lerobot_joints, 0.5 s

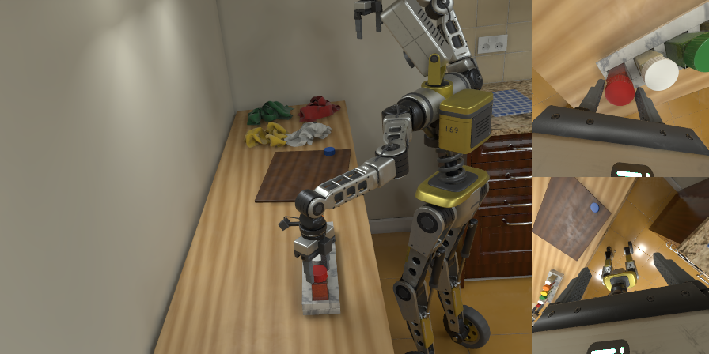R joints 155 10 -124 55 151 -115 39, 391 -104 518, 0 0 -100, 0 -100 0, 110. L joints 88 125 -92 48 -86 88 -75, -66 762 116, 0 0 -100, 5 -100 0, 55. Torso joints 474. Base. Camera -858 1551 974, 69 -57 -45, -68 -72 -13
{"right_j1.pos": 154.7, "right_j2.pos": 9.7, "right_j3.pos": -124.2, "right_j4.pos": 54.9, "right_j5.pos": 151.1, "right_j6.pos": -114.6, "right_j7.pos": 39.0, "right_grip.pos": 100, "left_j1.pos": 87.6, "left_j2.pos": 125.4, "left_j3.pos": -92.0, "left_j4.pos": 47.6, "left_j5.pos": -86.4, "left_j6.pos": 88.2, "left_j7.pos": -75.2, "left_grip.pos": 50, "t1.pos": 473.7, "forward.pos": 0.0, "left.pos": 0.0, "turn_left.pos": 0.0}

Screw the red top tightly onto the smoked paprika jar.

{"right_j1.pos": 154.6, "right_j2.pos": 9.7, "right_j3.pos": -124.2, "right_j4.pos": 54.8, "right_j5.pos": 151.1, "right_j6.pos": -114.7, "right_j7.pos": 39.0, "right_grip.pos": 100, "left_j1.pos": 86.6, "left_j2.pos": 125.3, "left_j3.pos": -92.4, "left_j4.pos": 47.3, "left_j5.pos": -85.0, "left_j6.pos": 87.7, "left_j7.pos": -19.0, "left_grip.pos": 50, "t1.pos": 473.4, "forward.pos": 0.0, "left.pos": 0.0, "turn_left.pos": 0.0}
